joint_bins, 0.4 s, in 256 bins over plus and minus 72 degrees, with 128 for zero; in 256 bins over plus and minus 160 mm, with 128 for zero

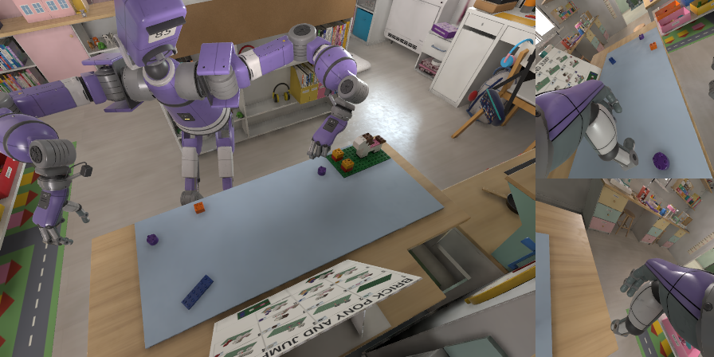R joints 136 50 -101 116 60 -82 87, 556 -180 161, 0 0 -100, 95 -30 0, 51, tips 14 14 124, 23 80 126, 7 80 125, -10 40 66. L joints 106 125 -82 102 134 -69 -74, 252 521 150, -1 -1 -100, -75 66 0, 31, tips 16 -14 109, 16 -78 108, 6 -43 75, -10 -41 66. Torso joints 326. Base. Camera 861 402 753, -64 -7 -77, -4 100 -5

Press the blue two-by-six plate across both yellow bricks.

128 128 128 128 128 128 128 137 128 128 128 128 128 128 128 128 128 128 128 128 109 123 137 156 106 173 186 71 128 124 126 128 130 128 128 128 127 128 128 128 128 128 128 128
